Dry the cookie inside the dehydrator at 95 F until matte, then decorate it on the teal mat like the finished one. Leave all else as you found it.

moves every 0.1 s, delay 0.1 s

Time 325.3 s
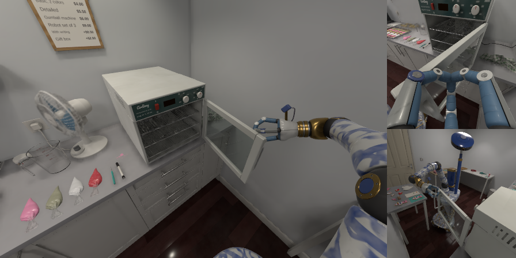C536 R559588358415534541553547571000t500492632i506503633m493503633e567544265 E528537

R449500478
R449500482
R447500485
R446500489500500500500
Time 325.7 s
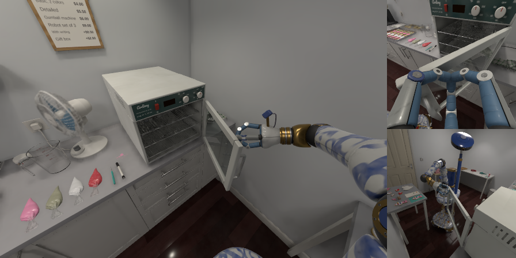C536 R536588349415534540552547571000t500492632i506503633m493503633e555539254 E528537

R446499493500502500500
R445499497500503500500
R445499500500503500500i497498498
R446499504500503500500
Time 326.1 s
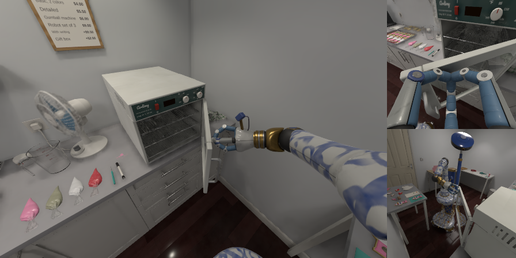C536 R513588347416534542554547570000t500492632i506503633m493503633e548537246 E528537

R446499508500503500500
R446499512501504500500
R448499516501505501500
R451498518500506501500
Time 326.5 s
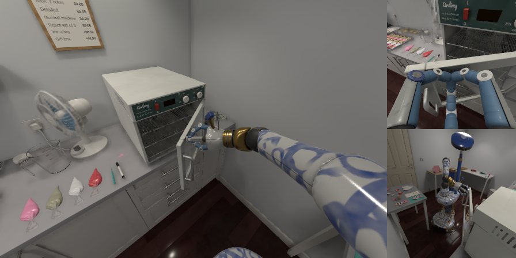C536 R490588351418535546558547567000t500492632i506503633m493503633e545537247 E528537

R456498519500506501500
R463498519500506500500
R470499518500505500500
R474499518501505501500
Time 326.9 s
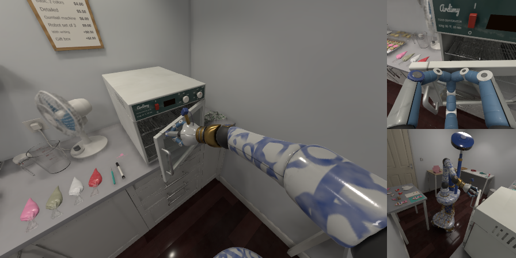C536 R473588359422535552563547562000t500492632i506503633m493503633e545539254 E528537

R475499518501505501500
R476499520500505501500
R477498520500505500500i498498498
R480498519501504500500
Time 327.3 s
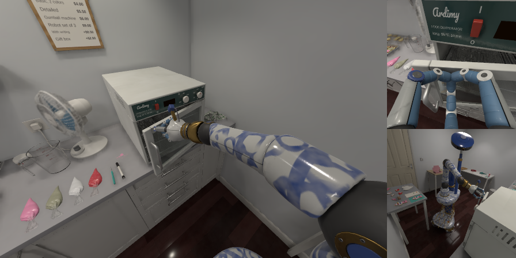C536 R462588367425535557566547558000t500492632i506503633m493503633e544541263 E528537

R483499517501504501500
R488499514
R491499510500502500500
R493499508
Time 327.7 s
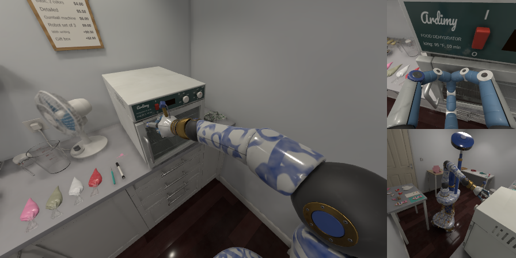C536 R455588373428534560568547556000t500492632i507503633m493503633e542543269 E528537

R493499508500501500500
R493499509500502501500
R494499508
R496499505
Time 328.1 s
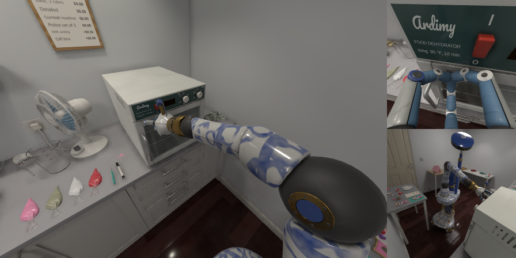C536 R452588376429534562570547554000t500492632i506503632m493503633e540545272 E528537

hold
Rt500501500
hold
Rm504498498
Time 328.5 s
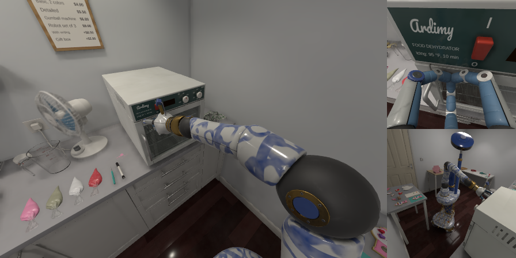C536 R452587377430534563570547553000t500492632i504504632m492503633e540545273 E528537

R497501503500499499500i501498499
Rm503498498
hold
R498501501
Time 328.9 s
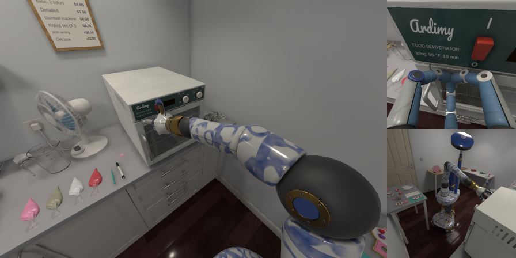C536 R452587377430534563570547553000t500492632i504504632m492503633e540545273 E528537

R506501493i502497499
R516501484t500499500i502498499m502498498
R530498475t500492505i508503504m494503504
R541494471t500473513i524512512m476513512
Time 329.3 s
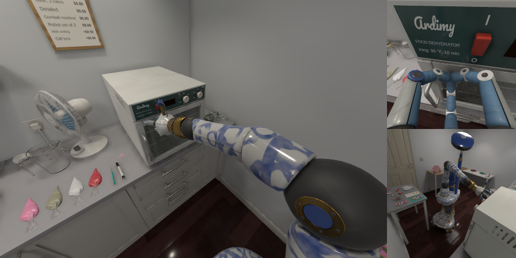C536 R457587372429534562570547554000t500491632i507503632m493503633e543541264 E528537

R547492470t500464514i534519513m465520513
R548492472t500469509i530518510m469518510
R547492473t500483502m482511503
R544492474t500494500i507505501
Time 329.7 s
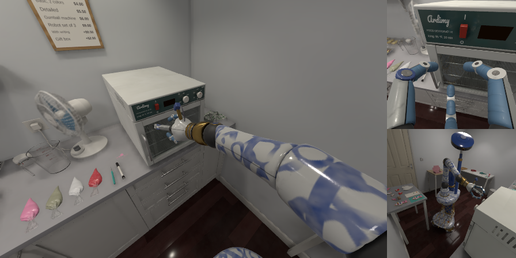C536 R476584360429533562570547554074t500455647i539521646m460521647e543537244 E528537

R534494480t500499499m499502500
R524496487t500499500
R512498494i499500500
R505499498
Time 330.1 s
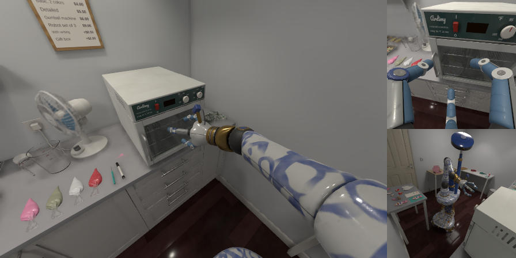C536 R489581352429534562570547554082t500452646i543524647m457524647e541537235 E528537

Rm501500500
Ri499500500
Rt500501500
hold
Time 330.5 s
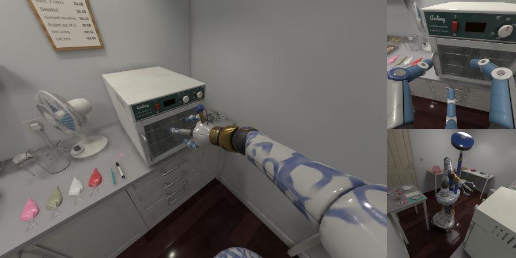C536 R490581352429534562570547554081t500451647i542524647m458524647e541537235 E528537

hold
hold
hold
hold
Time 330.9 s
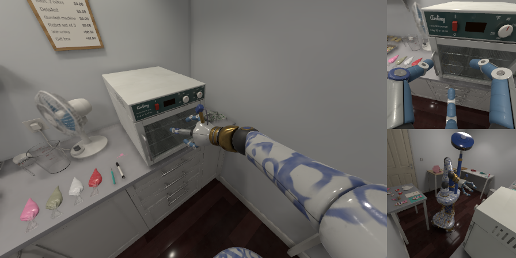C536 R490581352429534562570547554081t500452647i542524647m458524647e541537235 E528537

hold
hold
hold
hold
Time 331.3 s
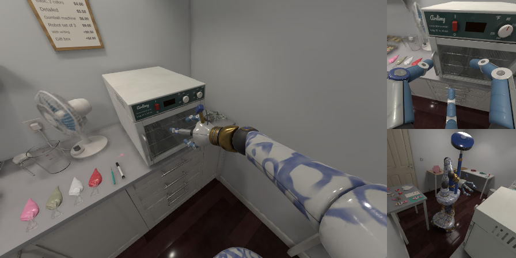C536 R490581352429534562570547554081t500452647i542524647m458524647e541537235 E528537

done
